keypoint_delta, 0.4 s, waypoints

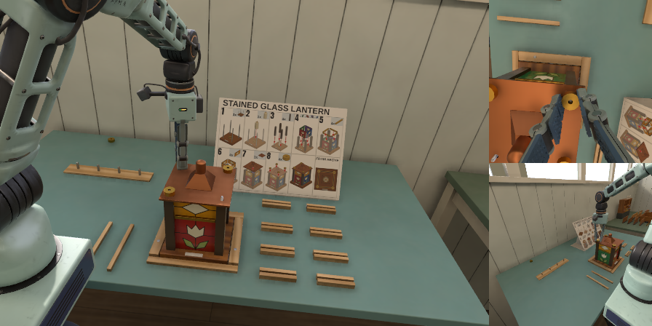R -126 445 747, 0 100 0, -28 0 96, 23. Base. Camera 657, 4 51 86, 100 -8 0

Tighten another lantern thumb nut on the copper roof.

R500500500477500525524500475 B500500500
